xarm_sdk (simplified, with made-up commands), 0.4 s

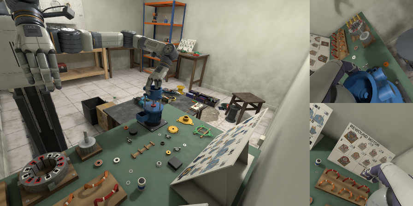R 440 116 387, 0 0 -100, 100 0 0, 96, tips 15 -12 123, 21 106 124, 4 106 125, -13 107 122, -28 104 102. L 335 559 220, -3 3 -100, -25 97 4, 76, tips 15 -4 125, 24 -94 125, 6 -95 125, -10 -43 56, -22 -42 51. Base. Camera 920 115 537, -69 54 -48, 59 81 6
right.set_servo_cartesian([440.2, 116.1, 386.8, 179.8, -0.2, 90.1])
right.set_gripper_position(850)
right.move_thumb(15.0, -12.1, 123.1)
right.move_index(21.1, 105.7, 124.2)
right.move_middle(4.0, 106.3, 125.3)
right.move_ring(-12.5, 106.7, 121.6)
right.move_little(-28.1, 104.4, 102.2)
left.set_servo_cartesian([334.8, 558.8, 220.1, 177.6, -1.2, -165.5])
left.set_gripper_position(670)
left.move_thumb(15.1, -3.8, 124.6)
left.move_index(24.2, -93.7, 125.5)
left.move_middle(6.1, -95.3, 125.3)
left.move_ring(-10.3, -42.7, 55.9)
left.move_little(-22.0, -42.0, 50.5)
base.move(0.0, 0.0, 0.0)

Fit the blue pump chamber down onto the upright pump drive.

right.set_servo_cartesian([439.7, 115.2, 387.1, 179.8, -0.3, 90.1])
right.move_ring(-12.6, 106.7, 121.6)
left.set_servo_cartesian([334.0, 557.9, 217.0, 177.6, -1.2, -165.4])
left.set_gripper_position(539)
left.move_thumb(18.6, -49.8, 115.5)
left.move_index(22.2, -67.7, 124.5)
left.move_middle(6.2, -70.3, 121.4)
left.move_ring(-10.4, -43.0, 55.8)
left.move_little(-21.3, -41.2, 51.1)
base.move(0.2, 0.0, 0.0)
